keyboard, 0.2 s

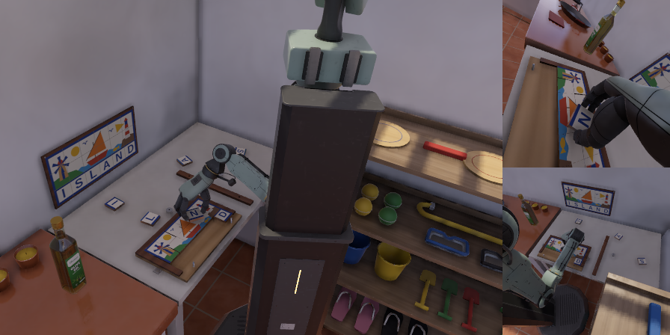R -134 1065 1146, -1 100 1, -89 -1 -46, 51, tips 20 20 149, 31 90 150, 9 90 150, -14 51 68. Base. Camera 1145, 5 59 81, 100 -8 0

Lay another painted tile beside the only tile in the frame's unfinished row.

> d30 f5 s7 q14 x15 thumb 1 1 0 index 0 1 0
